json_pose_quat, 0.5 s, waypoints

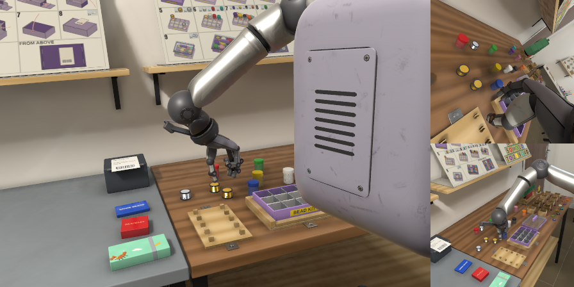R 497 -90 87, 0 0 -100, 6 -100 0, 37, tips 13 15 104, 20 64 106, 6 64 105, -8 34 56. Base. Camera -136 309 367, 83 -50 -26, -53 -85 -7
{"arm": {"position": [0.497, -0.090, 0.087], "rotation": [0.001, -1.000, -0.029, 0.001], "gripper": 0.037, "thumb": [0.013, 0.015, 0.104], "index": [0.020, 0.064, 0.106], "middle": [0.006, 0.064, 0.105], "ring": [-0.008, 0.034, 0.056]}, "base": [0.000, 0.000, 0.000]}

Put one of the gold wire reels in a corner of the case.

{"arm": {"position": [0.591, -0.117, 0.078], "rotation": [-0.002, -0.987, -0.164, -0.001], "thumb": [0.013, 0.014, 0.104]}}
